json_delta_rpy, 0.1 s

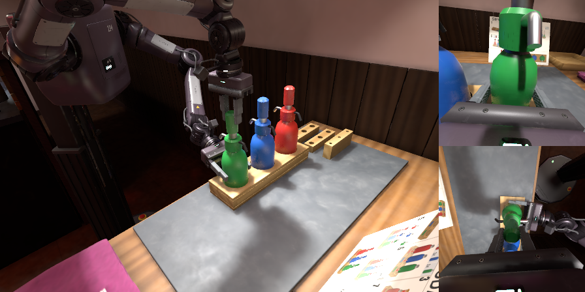R 529 -182 283, 0 0 -100, -80 60 0, 32. L 533 -187 103, 63 -74 -21, -76 -65 0, 80. Base. Camera 582 -803 585, -13 84 -53, 99 10 -8

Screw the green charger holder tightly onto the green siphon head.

{"right": {"position": {"x": -0.4, "y": 0.2, "z": -0.1}, "rotation": {"roll": -0.2, "pitch": 0.0, "yaw": -11.7}, "grip": 0.20}, "left": {"grip": 0.56}}
